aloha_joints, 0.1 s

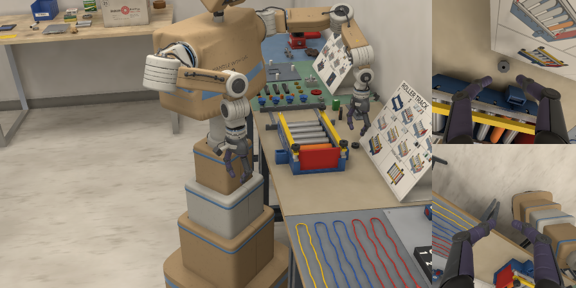R joints 118 48 -123 119 -71 10 -12, 342 -327 185, 0 0 -100, -98 18 0, 27, tips 0 -22 146, 0 21 147. L joints 99 33 -126 83 -59 10 -63, 435 324 87, 0 0 -100, 91 -41 0, 43, tips 0 30 146, 0 -29 147. Torso joints 573. Base. Camera 1089 -1250 995, -58 64 -50, 76 64 -5
[1.724, 0.577, -2.199, 1.454, -1.036, 0.182, -1.101, 0.34, 0.000, 0.030, 0.146, 0.000, -0.029, 0.147, 2.061, 0.836, -2.153, 2.078, -1.231, 0.171, -0.209, 0.22, 0.000, -0.022, 0.146, 0.000, 0.021, 0.147, 0.573, 0.000, 0.000, 0.000]

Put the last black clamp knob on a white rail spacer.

[1.716, 0.577, -2.200, 1.450, -1.030, 0.178, -1.103, 0.34, 0.000, 0.030, 0.146, 0.000, -0.030, 0.147, 2.061, 0.836, -2.153, 2.078, -1.231, 0.171, -0.209, 0.22, 0.000, -0.022, 0.146, 0.000, 0.022, 0.147, 0.573, 0.000, 0.000, 0.000]
